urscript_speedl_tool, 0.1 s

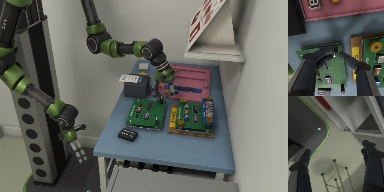R -307 901 973, 23 96 -17, 60 -28 -75, 126, tips 0 -75 146, 12 74 147, -12 74 147. L 95 648 1083, -4 100 3, 90 5 -43, 12, tips 0 15 145, 12 -13 147, -12 -14 147. Base. Camera 1503, 1 51 86, 100 -2 0

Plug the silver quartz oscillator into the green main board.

speedl(in_tool([0.000, 0.000, 0.000, 0.00, 0.00, 0.00]), a=5) # right
rq_move(0) # right
set_thumb([0.000, 0.000, 0.000]) # right
set_index([0.000, 0.000, 0.000]) # right
set_middle([0.000, 0.000, 0.000]) # right
speedl(in_tool([0.002, -0.007, -0.063, 0.00, 0.00, 0.00]), a=5) # left
rq_move(210) # left
set_thumb([0.000, 0.000, 0.000]) # left
set_index([0.000, 0.000, 0.000]) # left
set_middle([0.000, 0.000, 0.000]) # left
set_base([0.000, 0.000, 0.00])
